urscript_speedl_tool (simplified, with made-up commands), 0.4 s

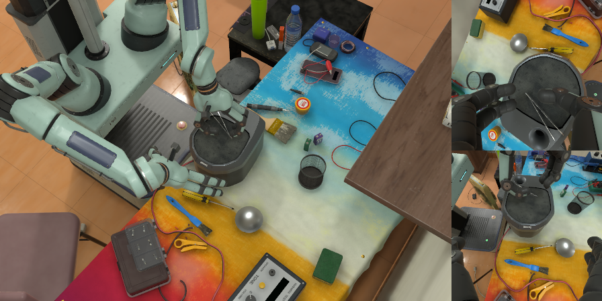R -174 1427 687, 31 82 48, 84 -1 -54, 152, tips 0 -118 158, 15 117 161, -15 118 160. L -65 1452 816, 23 93 -30, -96 27 10, 36, tips 0 30 159, 15 -28 160, -15 -29 160. Camera 2341, -4 89 46, 100 4 0

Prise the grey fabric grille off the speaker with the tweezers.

right: speedl(in_tool([0.000, 0.000, 0.000, 0.00, 0.00, 0.00]), a=5)
right: rq_move(0)
right: set_thumb([0.000, 0.000, 0.000])
right: set_index([0.000, 0.000, 0.000])
right: set_middle([0.000, 0.000, 0.000])
left: speedl(in_tool([-0.029, 0.002, -0.007, -0.17, -0.33, -0.55]), a=5)
left: rq_move(200)
left: set_thumb([0.000, -0.003, 0.000])
left: set_index([0.000, 0.000, 0.000])
left: set_middle([0.000, 0.000, 0.000])
